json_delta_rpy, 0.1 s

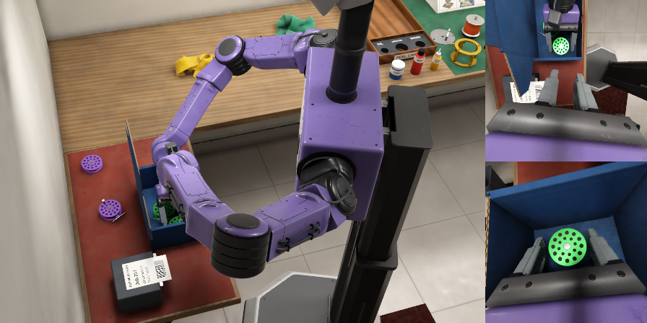R 444 28 23, -27 64 -72, 92 39 0, 71. L 410 108 245, 6 -34 -94, -98 -20 1, 28. Base. Camera 191 990 1429, 6 -66 -75, -99 -12 3

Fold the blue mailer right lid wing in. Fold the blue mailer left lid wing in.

{"right": {"position": {"x": 3.7, "y": -6.1, "z": 7.0}}}
